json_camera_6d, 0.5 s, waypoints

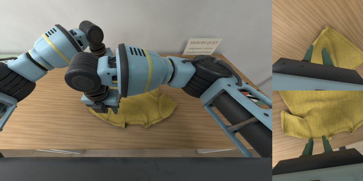R -105 84 377, 6 61 79, 99 4 -10, 30. L -172 -119 537, 2 53 85, 91 -36 20, 30. Base. Head 0 52. Camera 1226, 0 -62 -79
{"right": {"position": [-0.105, 0.084, 0.377], "rotation": [0.088, -0.793, 0.602, 0.995, 0.036, -0.098], "gripper": 0.030}, "left": {"position": [-0.172, -0.119, 0.537], "rotation": [-0.408, -0.771, 0.489, 0.912, -0.358, 0.198], "gripper": 0.030}, "base": [0.000, 0.000, 0.000], "head": [0.001, 0.906]}

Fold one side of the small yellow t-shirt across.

{"right": {"position": [-0.119, 0.095, 0.371], "rotation": [0.086, -0.792, 0.605, 0.995, 0.034, -0.097], "gripper": 0.030}, "left": {"position": [-0.172, -0.116, 0.538], "rotation": [-0.412, -0.767, 0.491, 0.911, -0.362, 0.199], "gripper": 0.030}, "base": [0.000, 0.000, 0.000], "head": [0.004, 0.906]}
